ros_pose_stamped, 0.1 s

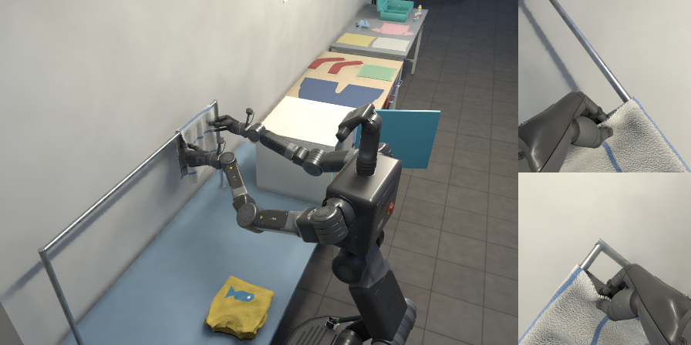R 807 -192 435, 72 69 0, 69 -72 0, 0, tips 15 39 124, 22 51 126, 5 49 125, -12 47 122, -27 49 109. L 774 25 438, 90 -45 0, -45 -90 0, 0, tips 16 -39 125, 22 -53 126, 3 -51 126, -13 -47 122, -28 -49 109. Base. Camera -377 1207 1439, 45 -68 -58, -84 -54 -2
right_pose: {position: {x: 0.8068, y: -0.1916, z: 0.4353}, orientation: {x: -0.656, y: -0.263, z: -0.656, w: 0.264}}
right_gripper: {position: 0.0000}
right_thumb: {thumb_x: 0.0154, thumb_y: 0.0392, thumb_z: 0.1245}
right_index: {index_x: 0.0222, index_y: 0.0511, index_z: 0.1259}
right_middle: {middle_x: 0.0047, middle_y: 0.0485, middle_z: 0.1252}
right_ring: {ring_x: -0.0124, ring_y: 0.0472, ring_z: 0.1218}
right_little: {little_x: -0.0272, little_y: 0.0494, little_z: 0.1094}
left_pose: {position: {x: 0.7740, y: 0.0250, z: 0.4379}, orientation: {x: 0.689, y: -0.163, z: 0.687, w: 0.160}}
left_gripper: {position: 0.0000}
left_thumb: {thumb_x: 0.0155, thumb_y: -0.0393, thumb_z: 0.1246}
left_index: {index_x: 0.0222, index_y: -0.0530, index_z: 0.1265}
left_middle: {middle_x: 0.0026, middle_y: -0.0509, middle_z: 0.1263}
left_ring: {ring_x: -0.0130, ring_y: -0.0473, ring_z: 0.1217}
left_little: {little_x: -0.0276, little_y: -0.0490, little_z: 0.1088}
base: {forward: 0.0000, left: 0.0000, turn_left: 0.000}

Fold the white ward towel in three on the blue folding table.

right_pose: {position: {x: 0.7987, y: -0.1945, z: 0.4379}, orientation: {x: -0.664, y: -0.261, z: -0.648, w: 0.265}}
right_thumb: {thumb_x: 0.0213, thumb_y: 0.0837, thumb_z: 0.0974}
right_index: {index_x: 0.0172, index_y: 0.0233, index_z: 0.1110}
right_middle: {middle_x: 0.0048, middle_y: 0.0364, middle_z: 0.1173}
right_ring: {ring_x: -0.0124, ring_y: 0.0471, ring_z: 0.1218}
right_little: {little_x: -0.0271, little_y: 0.0493, little_z: 0.1094}
left_pose: {position: {x: 0.7655, y: 0.0250, z: 0.4387}, orientation: {x: 0.695, y: -0.160, z: 0.681, w: 0.164}}
left_thumb: {thumb_x: 0.0217, thumb_y: -0.0846, thumb_z: 0.0963}
left_index: {index_x: 0.0171, index_y: -0.0230, index_z: 0.1104}
left_middle: {middle_x: 0.0056, middle_y: -0.0364, middle_z: 0.1173}
left_ring: {ring_x: -0.0130, ring_y: -0.0472, ring_z: 0.1217}
left_little: {little_x: -0.0275, little_y: -0.0489, little_z: 0.1087}
base: {forward: -0.0002, left: 0.0000, turn_left: 0.000}
